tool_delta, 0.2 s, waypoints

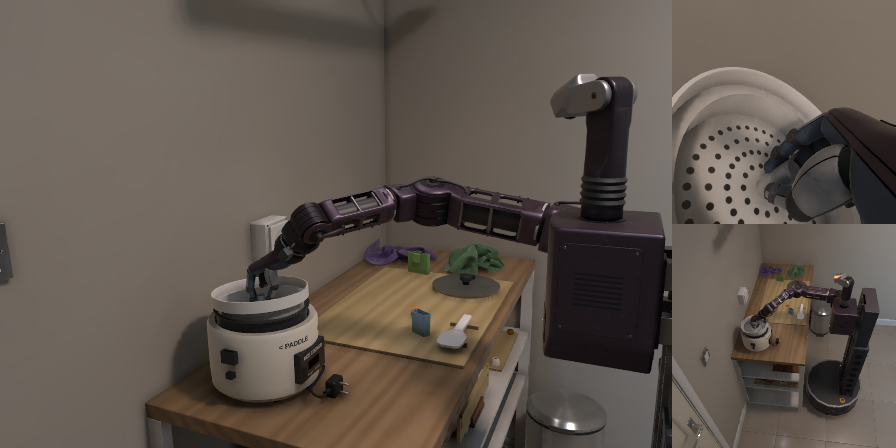R -161 411 1104, -8 100 -1, -89 -7 45, 7, tips 12 30 103, 22 47 105, 4 52 105, -8 36 47, -18 35 43. Base. Camera 588, -1 22 97, 100 3 0

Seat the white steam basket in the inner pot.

R500501510501500500493t504522490i494486493m501485491r500500500l501499501 B500500500
